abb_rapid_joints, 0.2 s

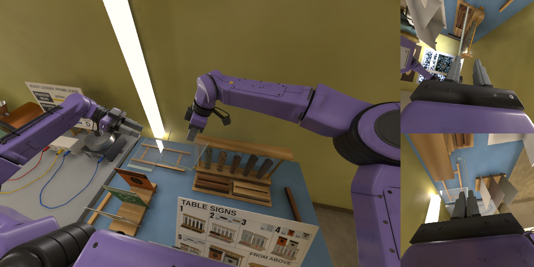R joints 120 4 72 78 114 82 125, 458 121 1090, -12 31 -94, -99 -10 9, 7. L joints 120 90 62 97 -4 -96 -45, 453 347 1077, 9 -85 -53, 98 17 -11, 30. Torso joints 759. Base. Camera 128 16 1475, 67 14 -73, 20 -98 0
T_ROB_R: MoveAbsJ [120.3,4.1,71.6,77.9,113.8,82.0,124.9], vmax, fine, tool0;
T_ROB_R: g_MoveTo 7.4;
T_ROB_L: MoveAbsJ [119.8,90.2,62.1,97.4,-3.6,-95.9,-44.9], vmax, fine, tool0;
T_ROB_L: g_MoveTo 30.4;
Set_torso [759.3];
Set_base [0.0,0.0,0.0];

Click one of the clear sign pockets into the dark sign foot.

T_ROB_R: MoveAbsJ [126.8,8.6,66.6,89.3,109.7,84.4,130.0], vmax, fine, tool0;
T_ROB_R: g_MoveTo 0.0;
T_ROB_L: MoveAbsJ [119.9,90.2,62.1,97.4,-3.7,-95.8,-44.9], vmax, fine, tool0;
Set_base [0.1,0.0,0.0];
